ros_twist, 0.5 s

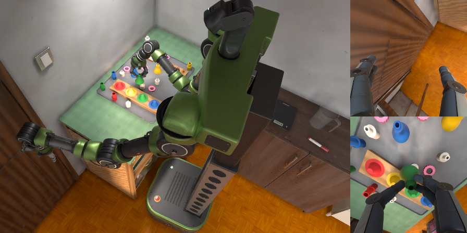R 521 -327 135, 1 0 -100, -83 -56 -1, 16, tips 0 -15 145, 12 18 147, -12 18 146. L 707 354 145, 47 10 -88, -86 -18 -48, 126, tips 0 75 145, 12 -74 147, -12 -74 147. Base. Camera 4 596 1325, 14 -53 -84, -92 -39 9

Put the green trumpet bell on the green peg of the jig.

right_twist: {linear: {x: -0.091, y: 0.120, z: -0.038}, angular: {x: 0.00, y: 0.00, z: 0.00}}
right_gripper: {position: 0.001}
right_thumb: {thumb_x: 0.000, thumb_y: 0.000, thumb_z: 0.000}
right_index: {index_x: 0.000, index_y: 0.000, index_z: 0.000}
right_middle: {middle_x: 0.000, middle_y: 0.000, middle_z: 0.000}
left_twist: {linear: {x: -0.001, y: 0.001, z: 0.000}, angular: {x: 0.00, y: 0.00, z: 0.00}}
left_gripper: {position: 0.126}
left_thumb: {thumb_x: 0.000, thumb_y: 0.000, thumb_z: 0.000}
left_index: {index_x: 0.000, index_y: 0.000, index_z: 0.000}
left_middle: {middle_x: 0.000, middle_y: 0.000, middle_z: 0.000}
cmd_vel: {linear: {x: 0.000, y: 0.000}, angular: {z: 0.000}}
